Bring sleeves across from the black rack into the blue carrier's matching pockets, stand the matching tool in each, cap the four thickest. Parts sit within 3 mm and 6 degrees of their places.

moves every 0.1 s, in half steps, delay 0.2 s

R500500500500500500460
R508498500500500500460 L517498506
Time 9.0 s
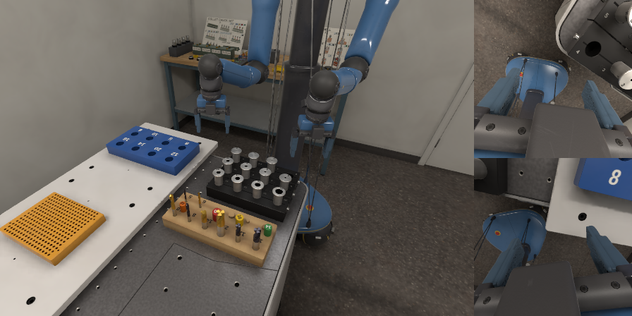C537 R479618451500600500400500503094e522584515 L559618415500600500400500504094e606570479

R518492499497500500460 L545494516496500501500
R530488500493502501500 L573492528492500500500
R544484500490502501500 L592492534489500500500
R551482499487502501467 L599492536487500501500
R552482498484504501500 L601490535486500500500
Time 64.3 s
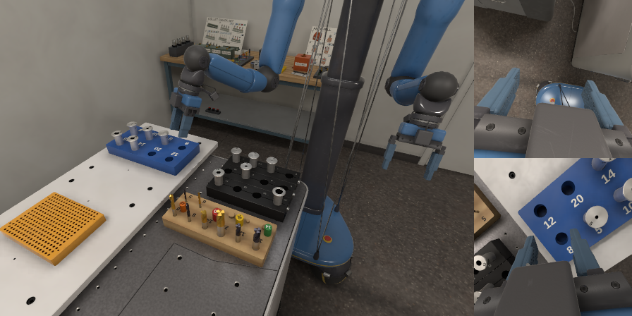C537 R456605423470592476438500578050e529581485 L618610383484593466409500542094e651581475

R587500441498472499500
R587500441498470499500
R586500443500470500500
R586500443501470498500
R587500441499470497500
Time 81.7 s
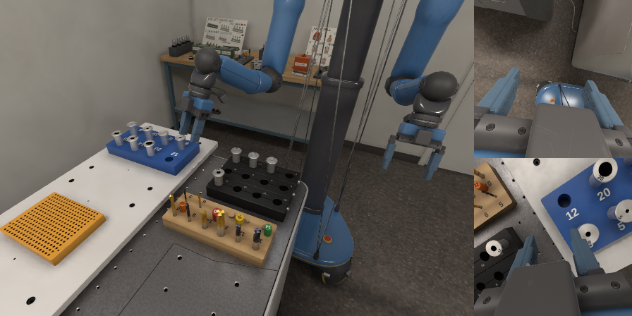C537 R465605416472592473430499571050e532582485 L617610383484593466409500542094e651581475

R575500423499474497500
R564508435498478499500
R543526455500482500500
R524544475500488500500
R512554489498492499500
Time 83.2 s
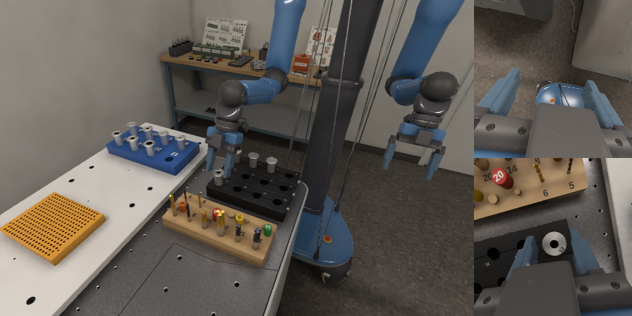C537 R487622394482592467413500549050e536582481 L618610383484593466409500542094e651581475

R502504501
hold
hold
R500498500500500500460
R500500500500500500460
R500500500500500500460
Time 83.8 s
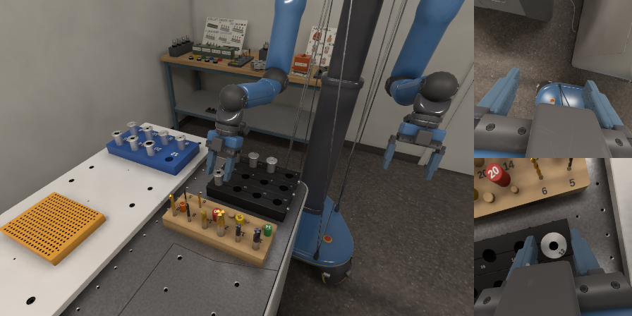C537 R487624394481592467413500549050e536582482 L618610383484593466409500542094e651581475

R500500500500500500460
R500500500500500500490
R500500500500500500490
R500500500500500500490
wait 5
R500458500
R499418502500502500500
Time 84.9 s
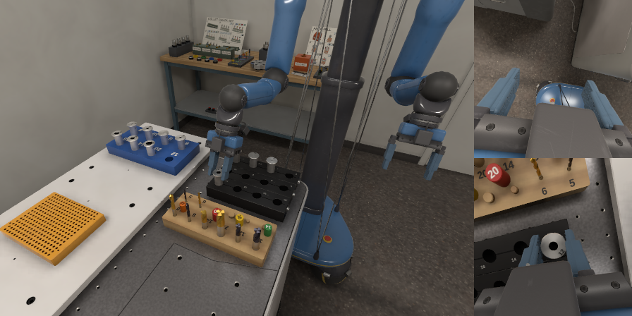C537 R487624394482592467413500549036e536582482 L618610383484593466409500542094e651581475

R492414504500506500500
R479434510500510500500
R448458522500516500500
R417478535499520502500
R403490542499524502500
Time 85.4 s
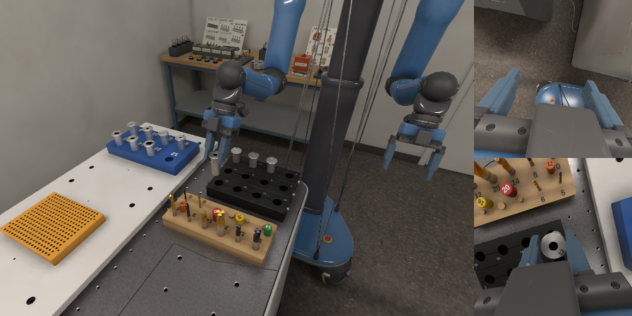C537 R483607395480593468416500554036e534581479 L618610383484593466409500542094e651581475

R399496544500526500500
R398498546500526500500
R403500545502522501500
R421502537501514503500
R442504528499508502500
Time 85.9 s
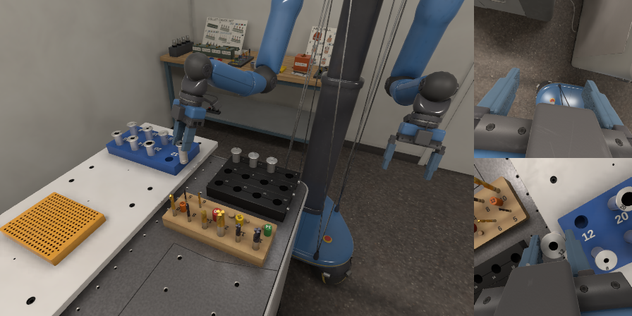C537 R456606407473593473430501572036e525579477 L617610383484593466409500542094e651581475

R468502514500504500500
hold
hold
R503498499
hold
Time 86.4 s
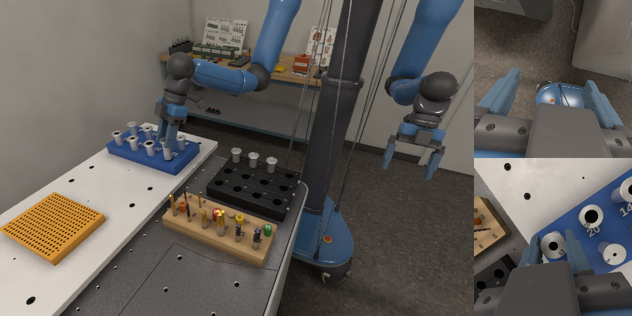C537 R445607412472593475434500575036e520577477 L617610383484593466409500542094e651581475

hold
hold
hold
hold
R503504499
R504508501
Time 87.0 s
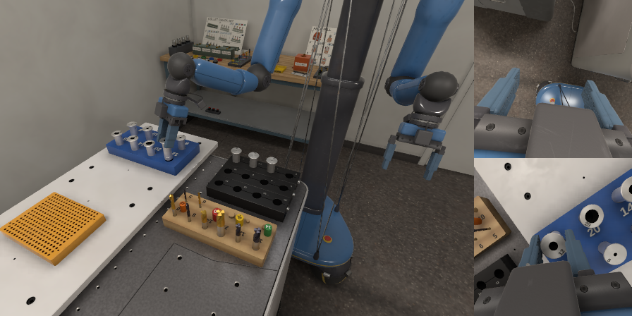C537 R445607412472593475434500575036e520577477 L617610383484593466409500542094e651581475

R503506502
R502500501
hold
hold
R500516500
R500532500
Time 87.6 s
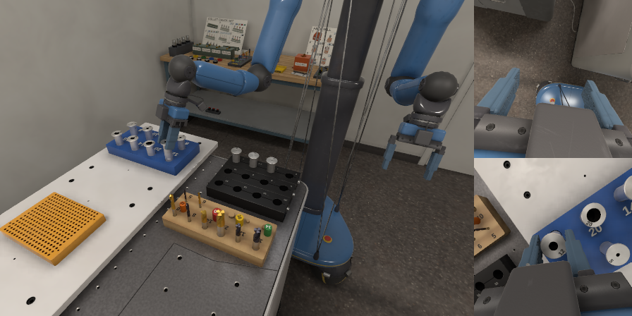C537 R446609412471592475434500575036e520577477 L617610383484593466409500542094e651581475

R500530500
R500516500
R502506501
hold
hold
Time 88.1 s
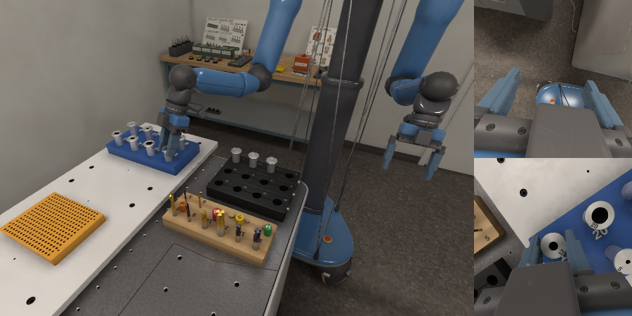C537 R446615412471592475434500575036e521578478 L617610383484593466409500542094e651581475

R502502501500500500514
hold
hold
hold
hold
hold
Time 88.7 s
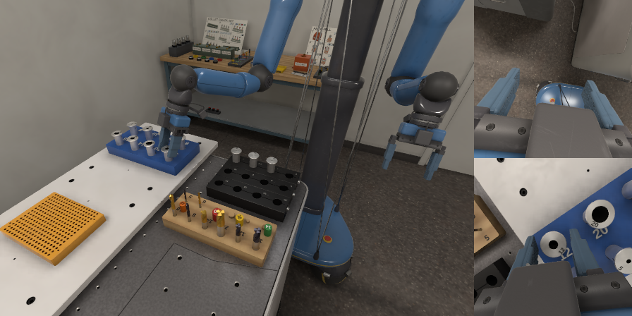C537 R446615412471592475434500575050e522578478 L618610383484593466409500542094e651581475

R500484500
R500458500
R500456500
R500478500
hold
hold
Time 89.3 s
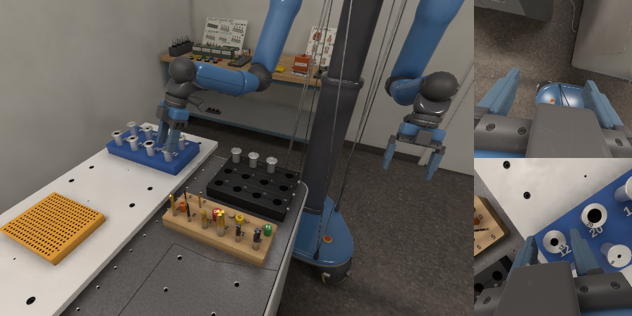C537 R446609412471592474434500575050e520577477 L618610383484593466409500542094e651581475

hold
R514500480500498500468
R531500458500494500500
R544498440500488500500
R550498428500482500500
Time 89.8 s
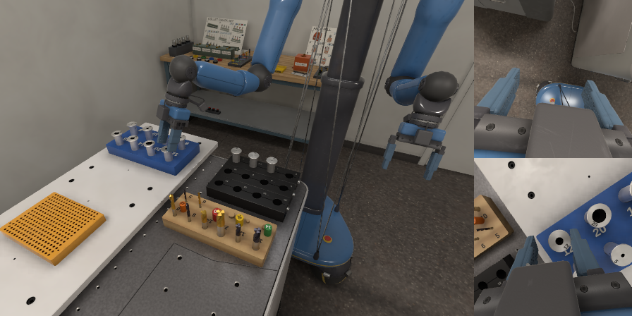C537 R448608409472592474433500574050e520577476 L617610383484593466409500542094e651581475

R553500423500480500500
R553500423500478500500
R553500423500476500500
R554504425500478500500
R554508425498480499500
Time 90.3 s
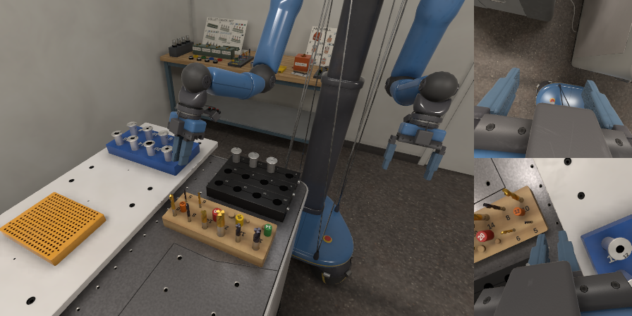C537 R462608389476592470421500561018e522575469 L618610383484593466409500542094e651581475

R549514429498482499500
R536522447500488500500
R523528470500494500500
R509518487
R502504497
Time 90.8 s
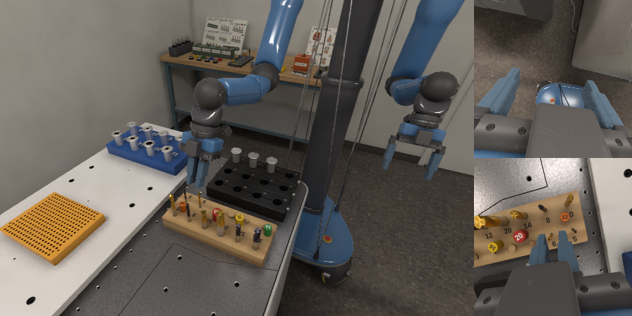C537 R474613371481593467412499548018e524571460 L618610383484593466409500542094e651581475

hold
hold
R500528500
R500552500
R500546500
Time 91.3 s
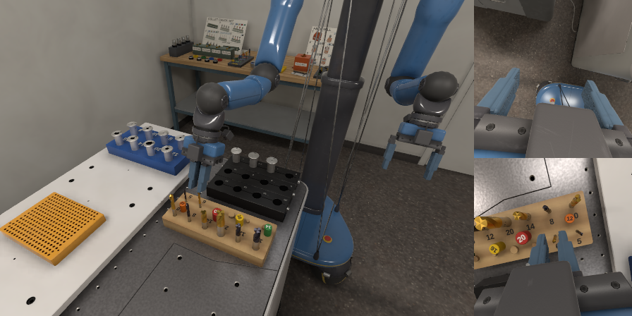C537 R475615370481592466412500548018e524571459 L617610383484593466409500542094e651581475

R500526500
hold
R502502501
hold
hold
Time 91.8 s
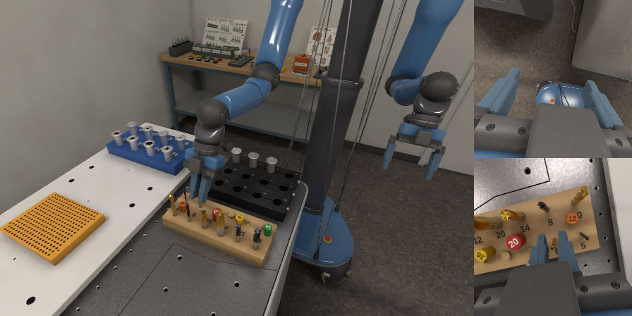C537 R475623370482592467412500548018e524571459 L617610383484593466409500542094e651581475

R500498500500500500482
hold
R500500500
hold
R500500500
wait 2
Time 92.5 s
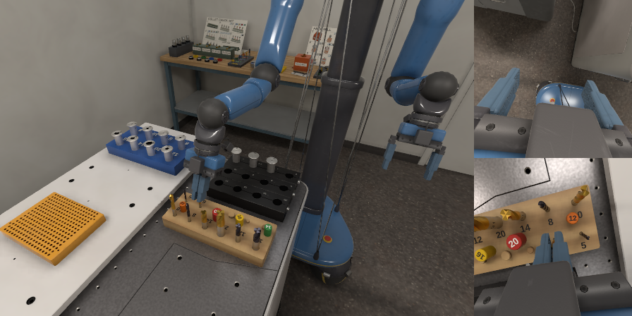C537 R475624370482592467412500548005e524572460 L617610383484593466409500542094e651581475

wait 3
R500468500
R498432503
R489412512500506500500
R479408524500512500500
R463418543500514500500
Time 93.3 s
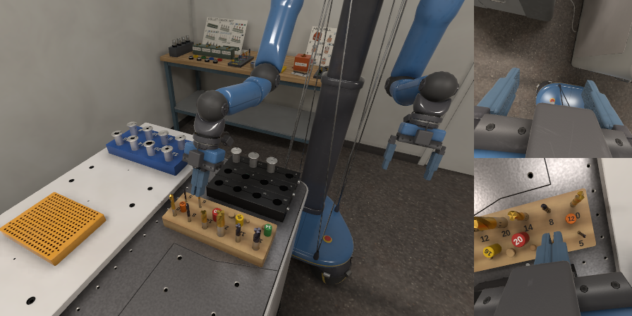C537 R475616370481592466412500548004e524571459 L617610383484593466409500542094e651581475

R448434561501518498500
R436456575501520498500
R429470582500522500500
R426484585502524501500
R426492585502524501500
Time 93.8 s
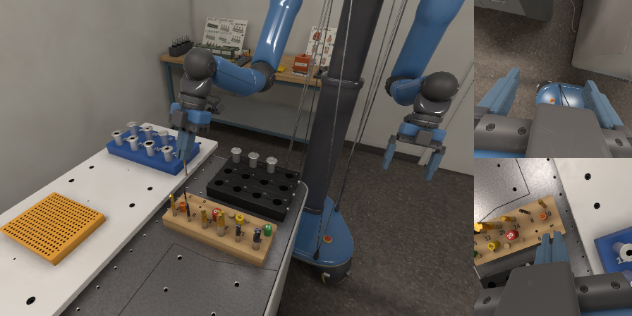C537 R464596383477592469420500560004e520571462 L618610383484593466409500542094e651581475

R426498585500526500500
R428500584500526500500
R426500585502526501500
R426500585502526501500
R426500585500524500500
